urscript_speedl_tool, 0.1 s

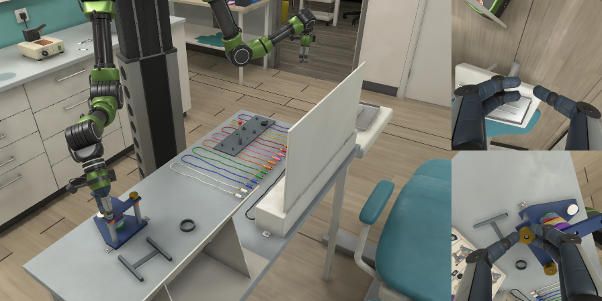R -368 772 858, 0 100 1, -49 -1 87, 16, tips 0 -19 143, 12 13 145, -12 14 145. L 371 727 1881, 0 100 0, 34 0 94, 17, tips 0 18 130, 12 -17 131, -12 -16 130. Base. Camera 909, -2 55 83, 100 3 0

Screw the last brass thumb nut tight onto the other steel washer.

speedl(in_tool([-0.005, 0.004, -0.002, 0.01, 0.00, -0.30]), a=5) # right
rq_move(248) # right
set_thumb([0.000, -0.090, 0.030]) # right
set_index([0.000, 0.071, 0.021]) # right
set_middle([0.000, 0.072, 0.022]) # right
speedl(in_tool([0.000, 0.004, 0.002, 0.00, 0.00, 0.00]), a=5) # left
rq_move(220) # left
set_thumb([0.000, 0.000, 0.000]) # left
set_index([0.000, 0.000, 0.000]) # left
set_middle([0.000, 0.000, 0.000]) # left
set_base([0.000, 0.000, 0.00])
